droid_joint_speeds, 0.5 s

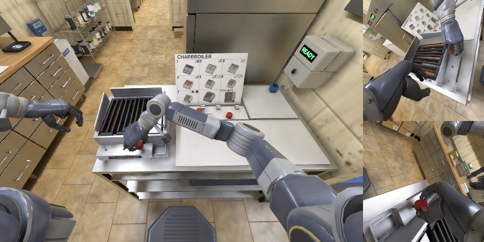R joints -5 60 -68 74 78 -69 -60, 394 187 112, 19 12 -98, -54 84 0, 28, tips 16 25 124, 24 68 125, 6 69 125, -10 43 55, -22 42 50. L joints 83 60 -50 96 85 -100 -38, 404 401 238, 0 -1 -100, -76 65 0, 25, tips 15 -27 125, 24 -66 126, 7 -67 125, -10 -40 66, -21 -39 60. Torso joints 673. Base. Head 0 52. Camera 109 3 647, 61 0 -79, 0 -100 0

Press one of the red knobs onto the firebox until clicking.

[-0.01, -0.01, 0.00, -0.02, 0.00, 0.01, -0.01, 0.86, 0.000, 0.000, 0.000, 0.000, 0.000, 0.000, 0.000, 0.000, 0.000, 0.000, 0.000, 0.000, 0.000, 0.000, 0.000, 0.00, 0.00, 0.00, 0.00, 0.00, 0.00, 0.00, 0.74, 0.000, 0.000, 0.000, 0.000, 0.000, 0.000, 0.000, 0.000, 0.000, 0.000, 0.000, 0.000, 0.000, 0.000, 0.000, 0.000, 0.000, 0.000, 0.000, 0.00, 0.00]
